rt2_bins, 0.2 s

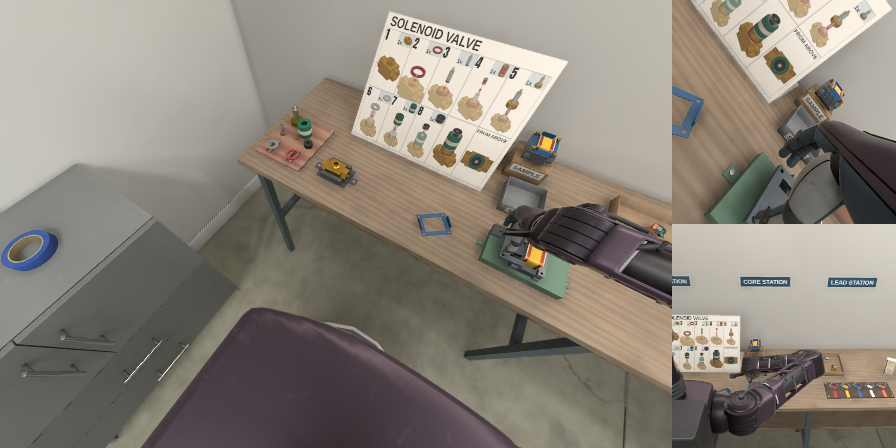R 498 -146 763, 1 -10 -100, 99 13 0, 55, tips 12 6 105, 19 76 106, 5 72 105, -8 34 55, -18 33 50. Base. Camera 107 33 1236, 42 26 -87, 53 -85 0

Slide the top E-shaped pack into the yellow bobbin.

0 128 137 119 121 128 130 124 128 130 129 129 120 128 128 128 128 128 128 128 128 128 128 128 128 128
